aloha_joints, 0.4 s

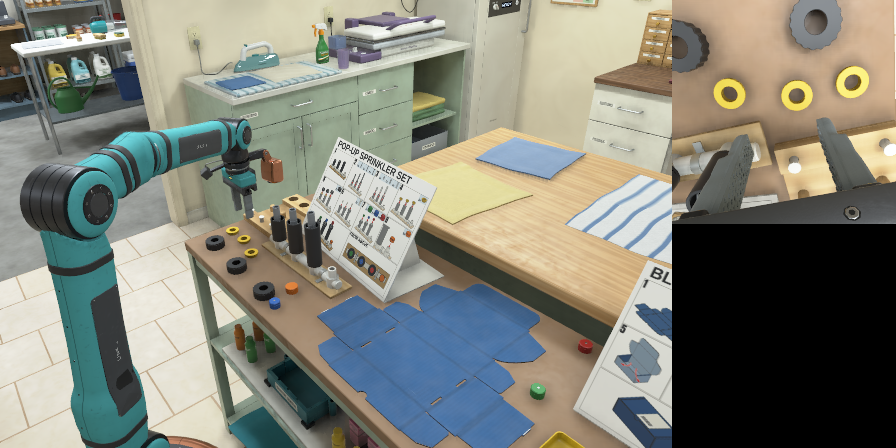R joints -11 2 101 0 77 34, 662 119 111, 0 0 -100, 38 92 0, 54. Base. Camera -327 -784 793, 74 45 -49, 50 -87 -4
[-0.197, 0.034, 1.757, -0.004, 1.348, 0.589, 0.49, 0.000, 0.000, 0.000]

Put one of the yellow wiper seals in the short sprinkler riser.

[-0.226, 0.061, 1.833, 0.002, 1.241, 0.617, 0.49, 0.000, 0.000, 0.000]
